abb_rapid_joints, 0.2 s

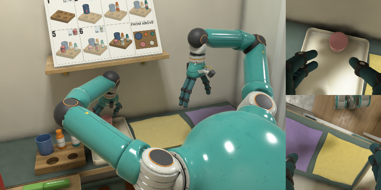R joints 152 85 -73 128 134 -101 -8, 323 -184 224, 0 0 -100, 0 100 0, 126, tips 0 -75 146, 12 74 147, -12 74 147. L joints 133 48 -86 84 -96 71 -37, 663 30 95, 44 -10 -89, -25 -97 -2, 57, tips 0 38 146, 12 -37 147, -12 -36 147. Torso joints 318. Base. Camera -331 599 703, 71 -56 -42, -64 -77 -6
T_ROB_R: MoveAbsJ [152.3,84.9,-73.2,128.4,133.8,-101.2,-7.9], vmax, fine, tool0;
T_ROB_R: g_MoveTo 126.1;
T_ROB_R: Set_thumb [0.0,-74.9,145.6];
T_ROB_R: Set_index [11.5,73.6,146.7];
T_ROB_R: Set_middle [-11.5,73.6,146.7];
T_ROB_L: MoveAbsJ [132.6,48.0,-86.3,84.1,-96.1,71.5,-37.0], vmax, fine, tool0;
T_ROB_L: g_MoveTo 57.2;
T_ROB_L: Set_thumb [0.0,37.7,145.5];
T_ROB_L: Set_index [11.5,-36.8,146.8];
T_ROB_L: Set_middle [-11.5,-36.3,146.7];
Set_torso [318.4];
Set_base [0.0,0.0,0.0];

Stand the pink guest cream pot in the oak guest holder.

T_ROB_L: MoveAbsJ [130.6,41.9,-83.9,69.7,-89.9,71.2,-53.3], vmax, fine, tool0;
T_ROB_L: Set_thumb [0.0,37.5,145.5];
T_ROB_L: Set_index [11.5,-37.1,146.8];
T_ROB_L: Set_middle [-11.5,-37.0,146.7];
